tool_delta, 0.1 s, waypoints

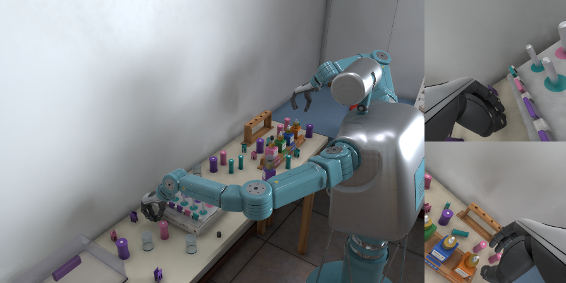R 393 786 1639, 0 100 0, -75 0 66, 36, tips 15 21 124, 24 73 126, 6 72 125. L -230 940 1075, 0 100 0, 94 0 -34, 7, tips 15 -35 124, 24 -56 125, 6 -57 125. Base. Camera 1784, -1 50 86, 100 2 0

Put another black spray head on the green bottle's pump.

R500500500500500484501t500500500i500499500m500500500 L512507449500500501493t502484494i498509497m500507497 B500501500
